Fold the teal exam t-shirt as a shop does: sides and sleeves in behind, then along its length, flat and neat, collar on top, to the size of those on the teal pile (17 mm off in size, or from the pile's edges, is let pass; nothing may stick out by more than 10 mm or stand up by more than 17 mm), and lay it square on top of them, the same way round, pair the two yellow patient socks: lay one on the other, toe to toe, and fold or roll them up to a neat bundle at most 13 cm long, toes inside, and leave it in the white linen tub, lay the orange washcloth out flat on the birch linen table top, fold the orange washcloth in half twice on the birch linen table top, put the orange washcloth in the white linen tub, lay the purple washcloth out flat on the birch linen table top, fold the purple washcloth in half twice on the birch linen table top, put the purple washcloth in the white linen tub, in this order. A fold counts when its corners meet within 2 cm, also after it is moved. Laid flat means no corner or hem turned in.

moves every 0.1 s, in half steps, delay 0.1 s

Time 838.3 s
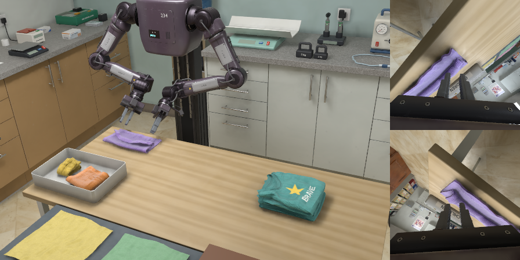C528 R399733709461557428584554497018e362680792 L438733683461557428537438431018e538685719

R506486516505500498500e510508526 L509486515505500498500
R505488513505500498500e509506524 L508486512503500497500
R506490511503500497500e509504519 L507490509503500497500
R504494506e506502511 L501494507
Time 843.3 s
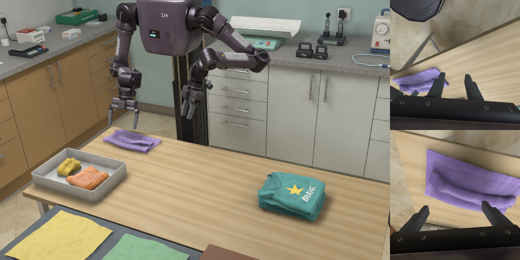C528 R402727688482593468597512479110e388692788 L478713678468593480553500415040e563666723

R505500485502508495500
R508502471506514492500
R513506466507518490500
R513510464507522488500
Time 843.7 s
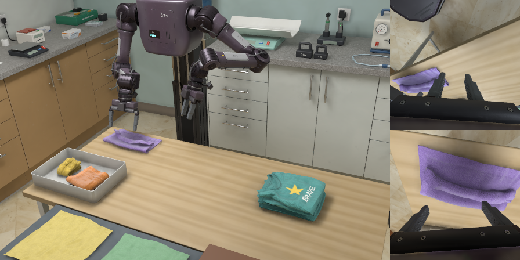C528 R403728683484595472596508472110e391693784 L478713678468593480553500415040e563666723

R512514468510524487500
R512516473510524487500
R510518478510524487500
R508524486509520489500
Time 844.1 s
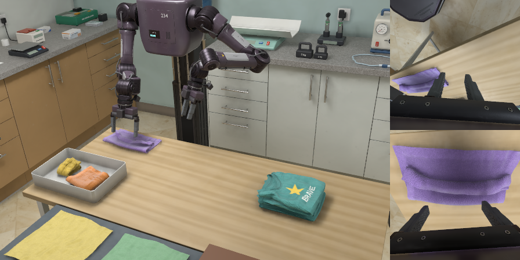C528 R406732676489598482590502456110e399692773 L478713678468593480553500415040e563666723

R508532491505512493500
R507536494503506497500
R503536497503504499500
R500528500501504498500
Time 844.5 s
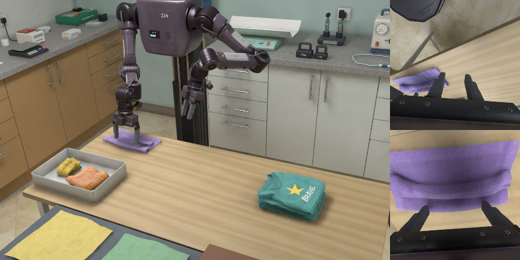C528 R408739673492599488585500448110e405690768 L478713678468593480553500415040e563666723

R499514502
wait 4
R498498504
hold
R498498504
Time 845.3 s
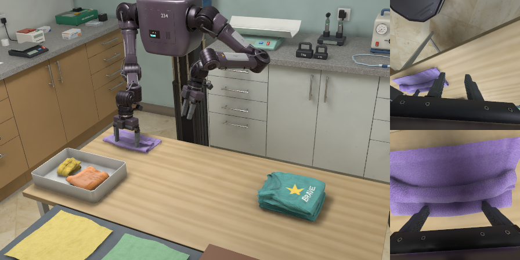C528 R408742673493599488585500447110e407690768 L478713678468593480553500415040e563666723

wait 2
R500500504
R503500508
R504500511
R503500512
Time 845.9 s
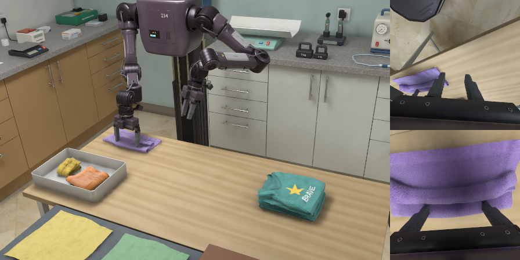C528 R408742674493599488585500447110e407691769 L478713678468593480553500415040e563666723

R505500513
R507500514
R507500514502500501500
R506500516
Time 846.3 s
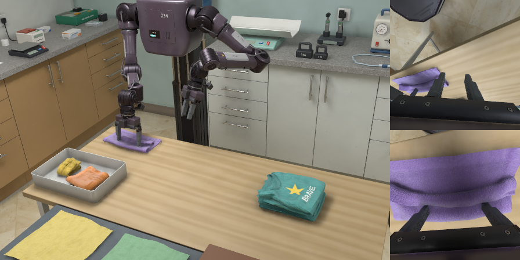C528 R410743676492599488585500447110e407691771 L478713678468593480553500415040e563666723

R506500516
R508500517
R508498517498500499500
R508498517
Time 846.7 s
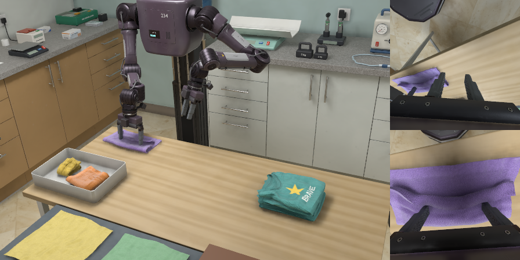C528 R411743679492599488585500447110e406692773 L478713678468593480553500415040e563666723

R508498517
R508498517
R509498515
R509498515499500502500
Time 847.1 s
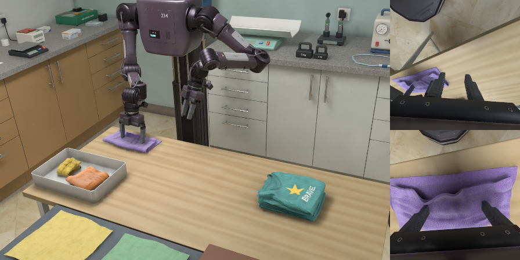C528 R413743682493599488585500447110e405693776 L478713678468593480553500415040e563666723

R506500516
R506498516
R507498514
R507498514
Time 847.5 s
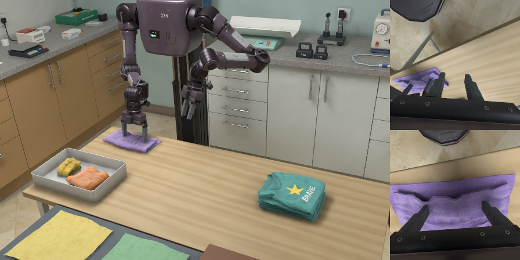C528 R415742685492599488585500447110e404693778 L478713678468593480553500415040e563666723

R505498513
R506498511498500499500
R504498511
R502498510
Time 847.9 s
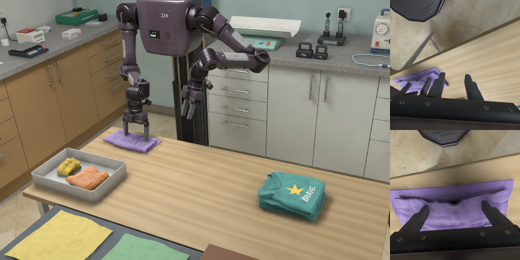C528 R417742687492599487585500447110e403694780 L478713678468593480553500415040e563666723

R501498507
hold
hold
R497486501
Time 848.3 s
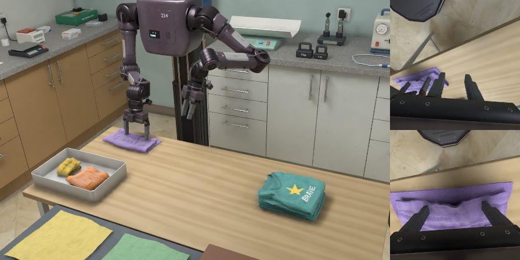C528 R417742688492599487585500447110e403694781 L478713678468593480553500415040e563666723

R497472503
R497478503499502502500
R499492502
R499500502500500500500
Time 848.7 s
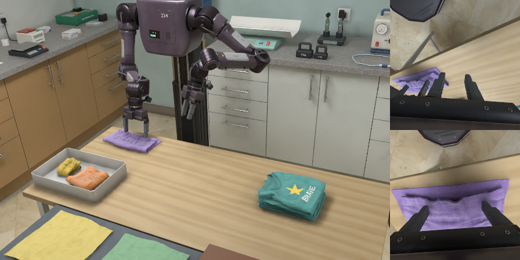C528 R417738688491599487584500446110e400694780 L478713678468593480553500415040e563666723

hold
R501498503500500500495
R499498502
hold
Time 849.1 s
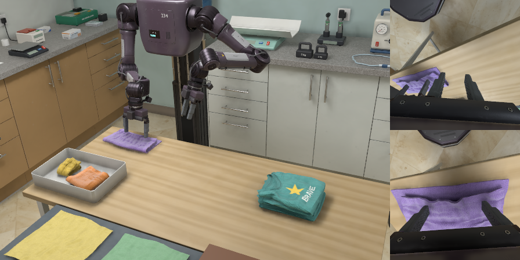C528 R417739688491599487584500446110e400694780 L478713678468593480553500415040e563666723

hold
hold
R499500502498498499495
hold
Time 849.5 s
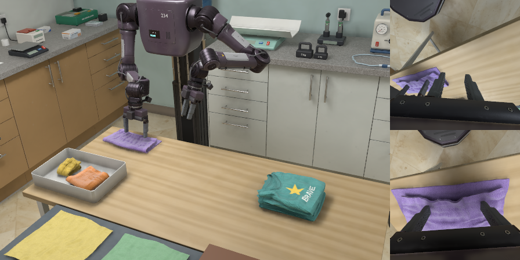C528 R416739688491599487584500446100e400694780 L478713678468593480553500415040e563666723

R498500504501500498495
hold
R501500503500500500495
hold
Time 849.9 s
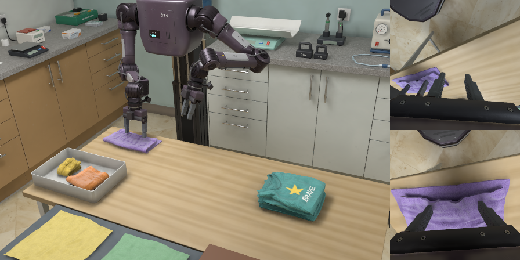C528 R416739688492599487585500447090e401694780 L478713678468593480553500415040e563666723

R499498502500500500495
hold
R498498504500500500495
hold
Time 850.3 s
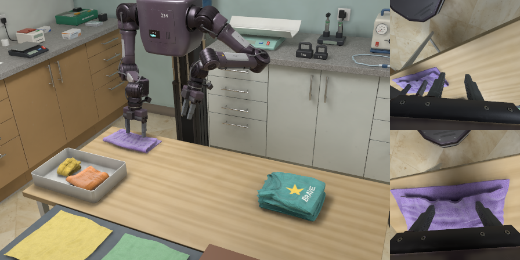C528 R416739688492599487585500447080e401694780 L478713678468593480553500415040e563666723

R499502502498500499495
R499506502
R499508502500500500495
R499510502
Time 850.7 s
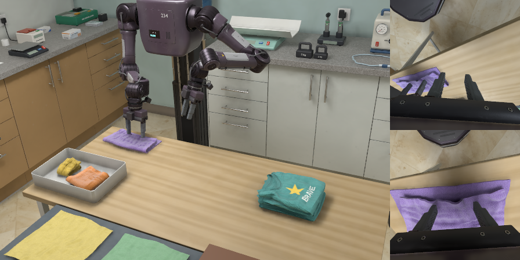C528 R416740688492599487585499447070e402694781 L478713678468593480553500415040e563666723

R499512502499500502495
R498514504
R498512504500500500495
R498508504
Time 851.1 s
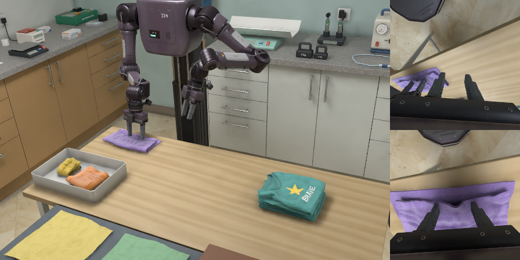C528 R416743688491599487585500447060e402694781 L478713678468593480553500415040e563666723

R498506504500500500495
hold
R501500503500500500496
hold
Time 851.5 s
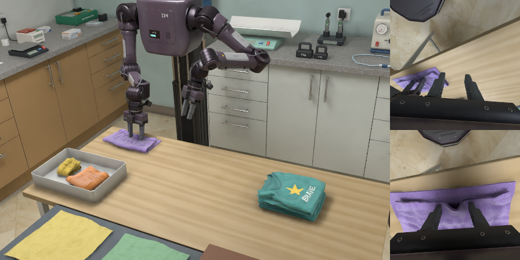C528 R416744688492599487585500447051e403694781 L478713678468593480553500415040e563666723

hold
R499500502498500499540
R499500502498500499540
R498500504500500500540
R499500502500500500540
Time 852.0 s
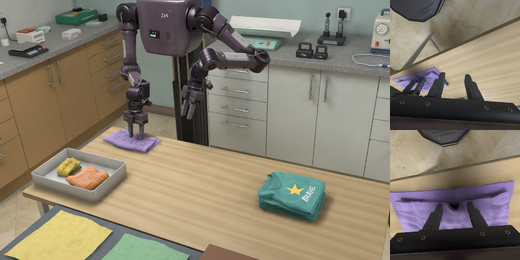C528 R416744688492599486585500447051e403694782 L478713678468593480553500415040e563666723

R499502502500500500540
R499500502500500500538
R498500504
hold
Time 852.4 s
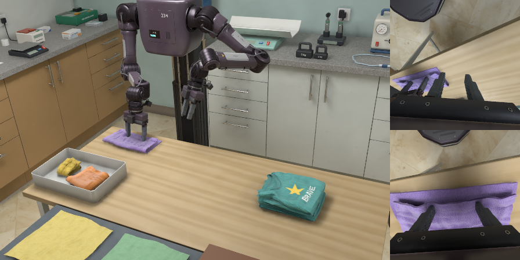C528 R416744688492599487585500447090e403694781 L478713678468593480553500415040e563666723

hold
hold
hold
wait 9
R499488502
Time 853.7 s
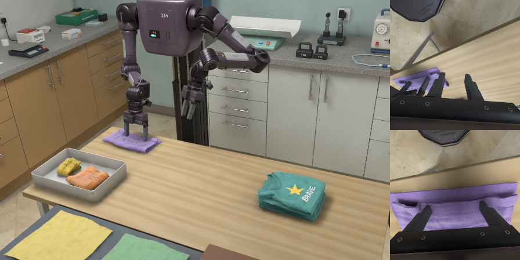C528 R416744688492599487585500447100e403694781 L478713678468593480553500415040e563666723

R501478503
R499472502
R498474504
R499482502
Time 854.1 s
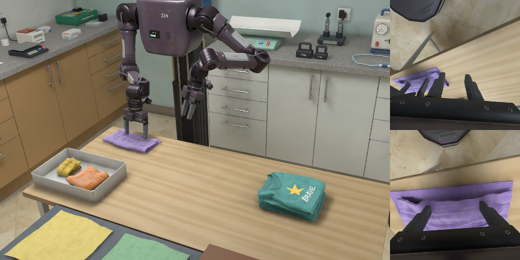C528 R416740688492599487585500447100e401694781 L478713678468593480553500415040e563666723

hold
hold
hold
R496494505496496505495 L496500505496504500495e504496502
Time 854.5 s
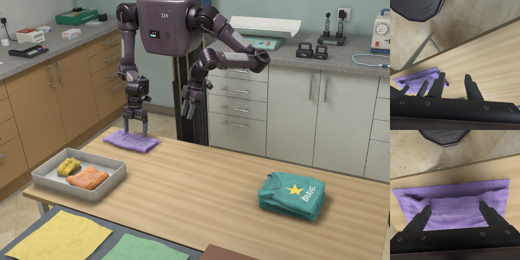C528 R416738688492599487585500447100e400694780 L478713678468593480553500415040e563666723

R493490510491492507500 L493502506492506499500e510490502
R492488514487490510500 L492504508488506497500e510486502
R491488516486490511500 L492504509486508496500e510488507
R488486512486490511495 L490504509486510498500e507496514
